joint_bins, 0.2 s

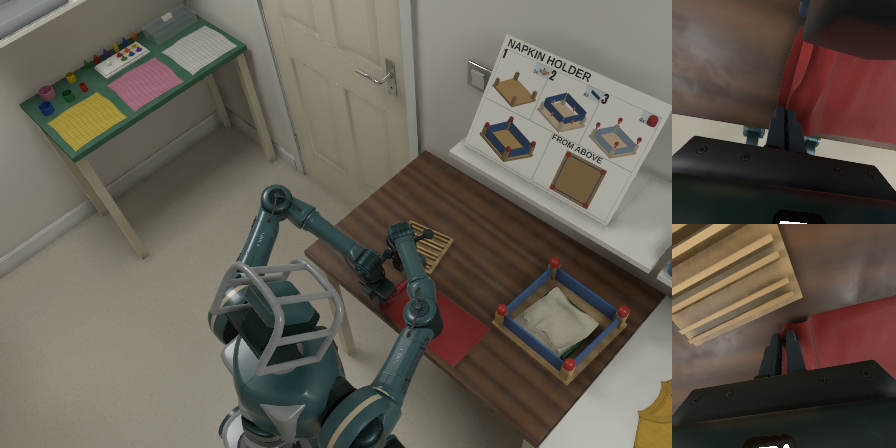R joints 90 -14 -103 45 -85 83 57, 530 94 785, 6 -7 -100, 3 -100 7, 8. L joints 104 33 -115 115 -93 64 -97, 411 95 784, 11 -7 -99, 3 -100 7, 3. Torso joints 265. Base. Camera -168 -658 2369, 33 53 -78, 73 -67 -14

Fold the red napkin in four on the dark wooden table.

133 138 133 141 131 128 130 9 134 122 131 130 130 136 135 10 128 128 128 128
